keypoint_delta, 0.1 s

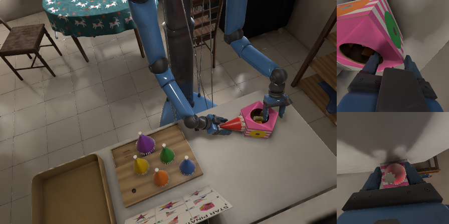R 209 1052 563, 83 54 11, -13 0 99, 65. L 439 1001 585, 6 92 -40, 99 -2 11, 70. Base. Camera 1094, -8 84 54, 100 10 0

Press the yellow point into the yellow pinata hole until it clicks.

R500500500500500496499500505 L500500500 B500500500
